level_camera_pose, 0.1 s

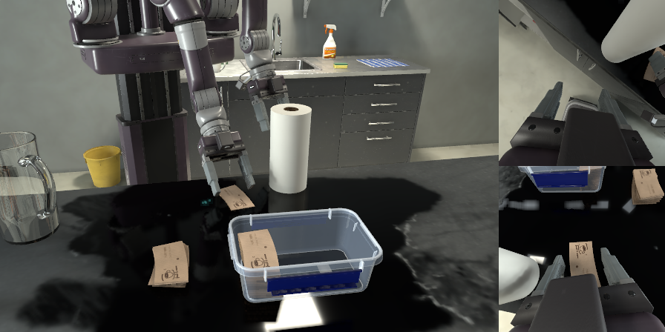R -36 414 779, 30 68 -67, -91 -1 -42, 71. L 73 347 1009, 27 90 -34, -78 0 -62, 71. Camera 445, 0 42 91, 100 0 0
R491603445530568433409499458071 L518587502527590466422500438071

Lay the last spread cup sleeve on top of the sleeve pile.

R491604445
